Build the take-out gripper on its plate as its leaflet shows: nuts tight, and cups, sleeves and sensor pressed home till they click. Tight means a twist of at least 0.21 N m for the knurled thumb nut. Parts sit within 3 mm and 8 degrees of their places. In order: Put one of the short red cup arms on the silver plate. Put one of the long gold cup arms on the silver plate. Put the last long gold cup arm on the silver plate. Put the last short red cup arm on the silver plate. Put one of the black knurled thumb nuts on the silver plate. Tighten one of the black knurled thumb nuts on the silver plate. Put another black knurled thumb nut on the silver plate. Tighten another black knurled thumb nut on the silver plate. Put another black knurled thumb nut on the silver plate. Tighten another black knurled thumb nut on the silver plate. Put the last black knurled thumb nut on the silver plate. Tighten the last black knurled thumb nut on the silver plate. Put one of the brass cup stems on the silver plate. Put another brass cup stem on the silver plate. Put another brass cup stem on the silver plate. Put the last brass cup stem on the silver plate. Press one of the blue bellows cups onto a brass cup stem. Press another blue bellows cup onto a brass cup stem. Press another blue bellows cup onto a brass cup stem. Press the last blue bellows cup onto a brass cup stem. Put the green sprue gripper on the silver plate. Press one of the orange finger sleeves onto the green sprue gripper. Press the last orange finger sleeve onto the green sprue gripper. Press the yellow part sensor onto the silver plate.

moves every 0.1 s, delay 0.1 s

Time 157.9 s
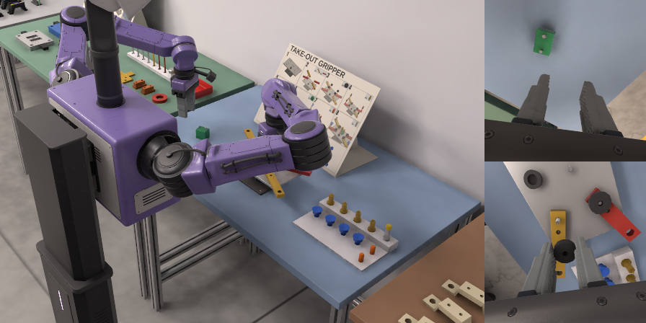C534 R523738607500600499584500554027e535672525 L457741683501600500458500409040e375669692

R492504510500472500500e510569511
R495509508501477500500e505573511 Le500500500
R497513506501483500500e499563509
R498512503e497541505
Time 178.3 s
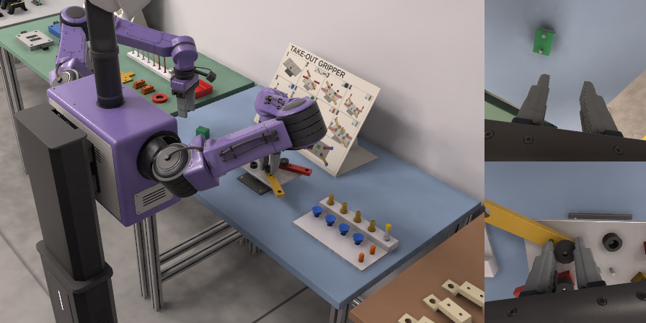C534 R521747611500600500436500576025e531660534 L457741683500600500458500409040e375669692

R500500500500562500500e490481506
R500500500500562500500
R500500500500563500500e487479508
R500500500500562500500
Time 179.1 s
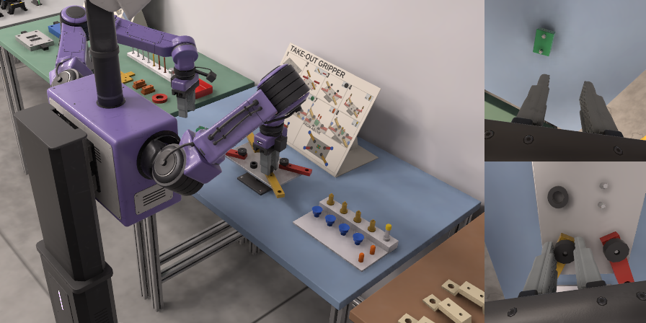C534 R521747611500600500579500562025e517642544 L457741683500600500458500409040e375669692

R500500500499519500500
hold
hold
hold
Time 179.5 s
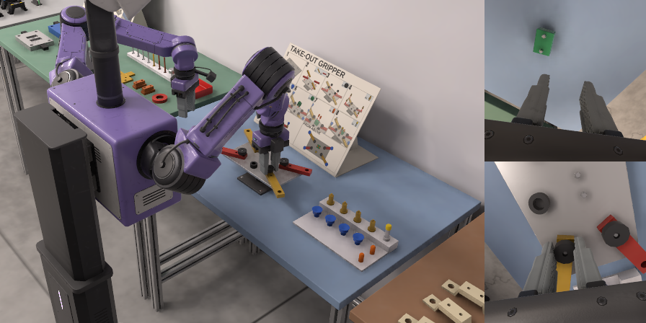C534 R521747611500600500588500547025e513639547 L457741683500600500458500409040e375669692

R500500500500488500510e496497503
R500500500500475500509
R500500500500459499500
R500500500500447500500e519515487
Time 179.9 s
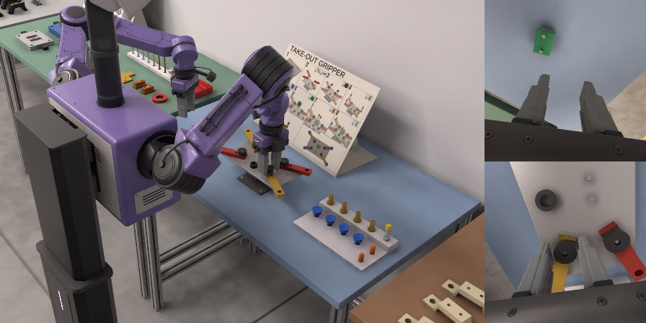C534 R521747611500600500572500570034e514639547 L457741683501600500458500409040e375669692

R500500499500440500500
R501500499500438500500e524522483
R501500500500438500500
R500500500500438500500e521524486
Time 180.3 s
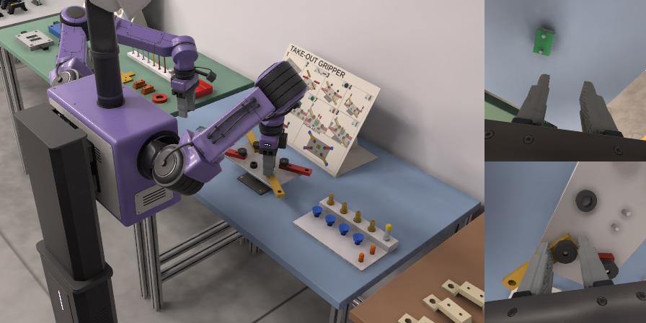C534 R521747611500600500501500600034e522647541 L457741683501600500458500409040e375669692

R500500500500438500500
R500500500500437500500e517523489
R500500500500437500500
R500500500500438500500e513522491
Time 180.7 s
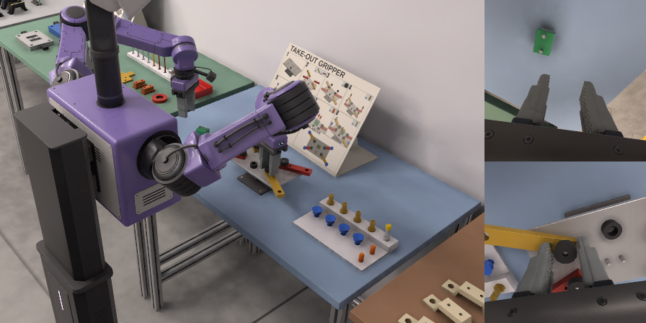C534 R521747611500600500428500569034e528655536 L457741683501600500458500409040e375669692

R500500500500438500500
R500500500500438500500e511522492
R500500500500438500500
R500500500500438500500
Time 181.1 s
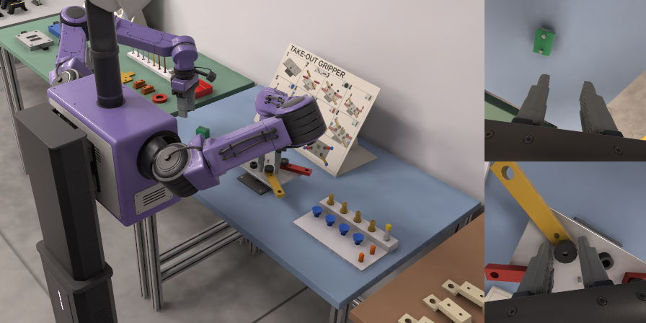C534 R521747611500600500400500496034e532663533 L457741683501600500458500409040e375669692

R500500500500438500500e507518494
R500500500500438500500
R500501500500438500500
R500500500500437500500e506518495
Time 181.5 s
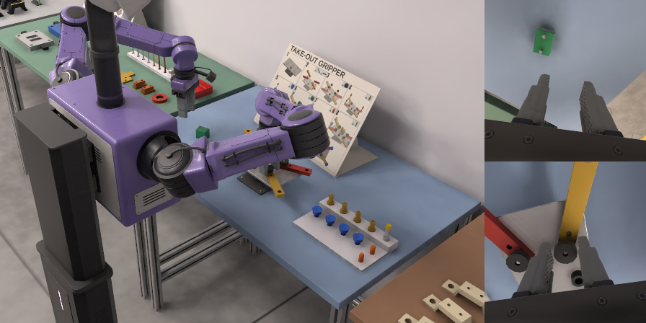C534 R521747611500600500434500425034e534669532 L457741683500600500458500409040e375669692

R500500500501437500500
R500500499501438500500
R500501500500438500500e504516497
R500500500500438500500
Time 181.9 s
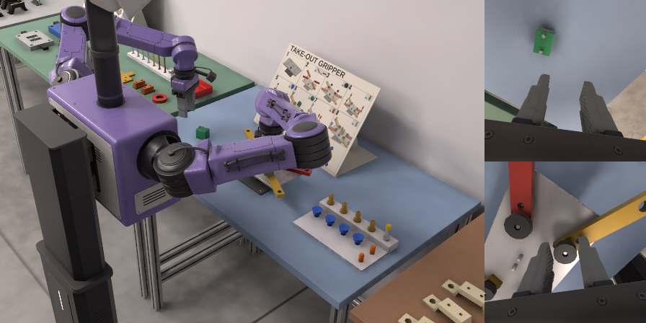C534 R521747611500600500509500400034e536675530 L457741683500600500458500409040e375669692

R500500500500438500500
R500500500500438500500e502514499
R500500500500437500500
R500500500500437500500e502517499
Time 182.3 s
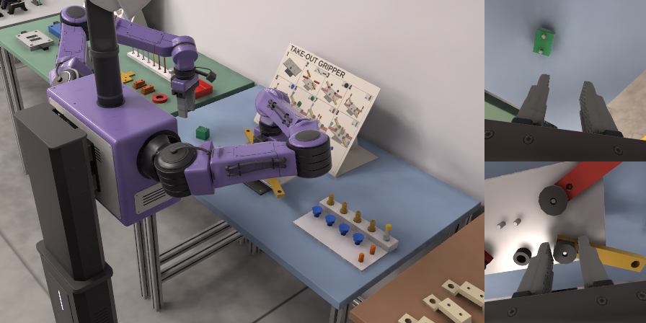C534 R521747611500600500579500438034e537681530 L457741683500600500458500409040e375669692

R500500500501438500500
R500501499501438500500
R500500499500438500500e501517499
R499500500500441500500
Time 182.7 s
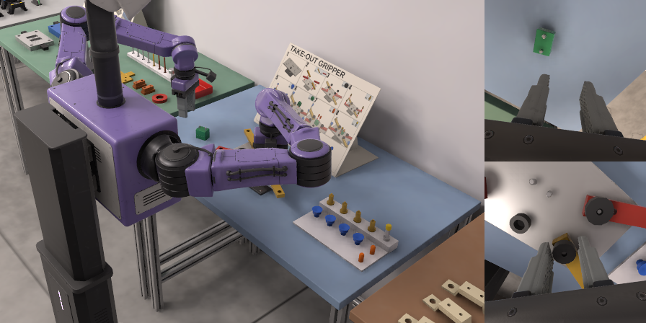C534 R521747611500600500599500514034e538686529 L457741683500600500458500409040e375669692

R499500500500460500500
R500500500500481500500
hold
hold
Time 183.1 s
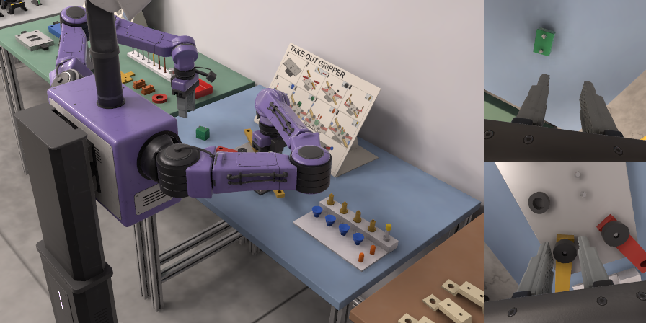C534 R521747611500600500588500548034e538689529 L457741683500600500458500409040e375669692

hold
R500500500500512500466e500502501
R500500500500525500500
R500500500500542500500
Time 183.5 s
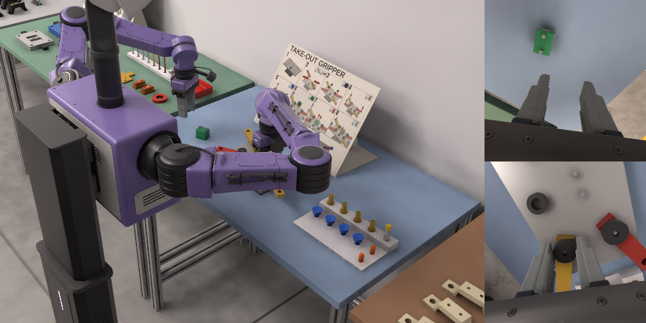C534 R521747611500600500593500536025e538689529 L457741683500600500458500409040e375669692

R500500500500554500500
R500500500500562500500e499488502
R500500500500564500500
R501500500500564500500
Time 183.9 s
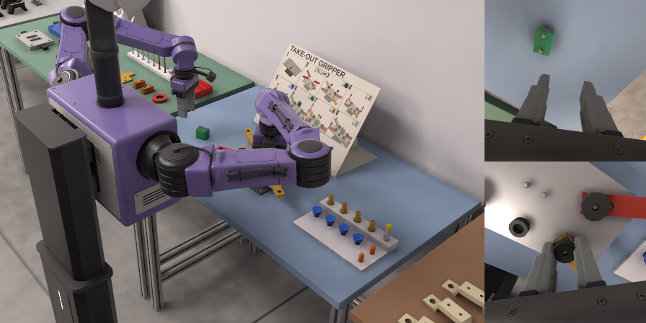C534 R521747611500600500593500463025e537684529 L457741683500600500458500409040e375669692

R501500500500564500500e498486503
R501500500500564500500
R501500500500564500500e498487502
R501500500500564500500
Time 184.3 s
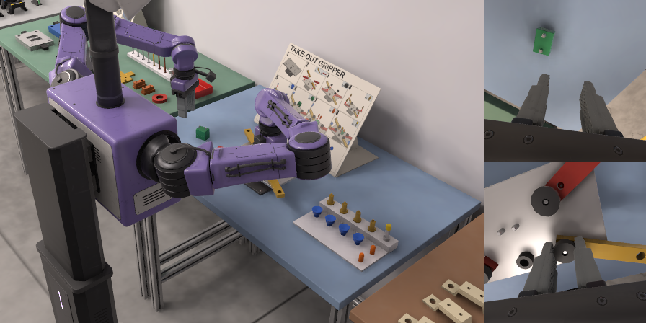C534 R520747611500600500535500406025e537679530 L457741683501600500458500409040e375669692

R501500500500564500500e497486503
R501500500500564500500
R501500500500564500500e496485504
R501500500500564500500
